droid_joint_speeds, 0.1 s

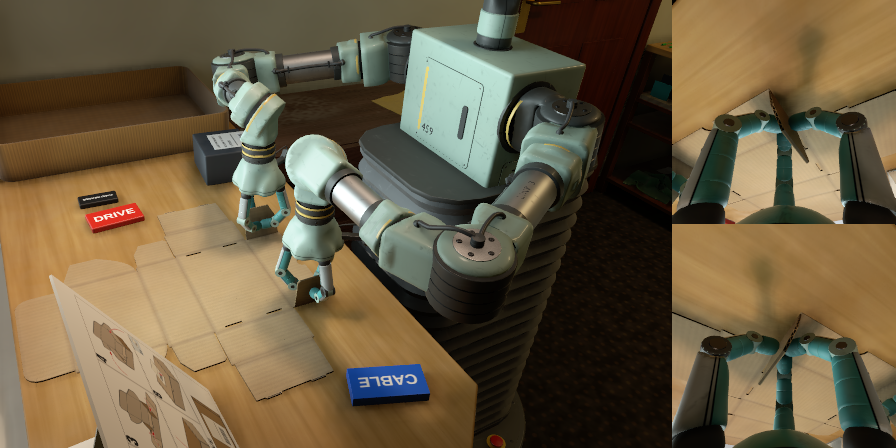R joints 79 29 -80 114 -139 122 131, 433 -98 865, 0 0 -100, -2 100 0, 4, tips 0 -15 133, 8 4 133, -6 4 134. L joints 82 32 -84 116 -134 116 136, 428 112 866, 0 0 -100, -1 100 0, 4, tips 0 14 133, 6 -3 134, -7 -4 134. Torso joints 302. Base. Camera 773 750 1482, -43 -71 -55, -88 48 6

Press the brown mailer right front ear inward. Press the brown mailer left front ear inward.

[0.00, 0.00, 0.00, 0.00, 0.00, 0.00, 0.00, 1.00, 0.000, 0.036, -0.019, -0.036, -0.024, -0.037, 0.041, -0.024, -0.040, 0.00, 0.00, 0.00, 0.00, 0.00, 0.00, 0.00, 1.00, 0.000, -0.023, -0.020, -0.038, 0.025, -0.030, 0.036, 0.025, -0.035, 0.000, 0.000, 0.000, 0.00]
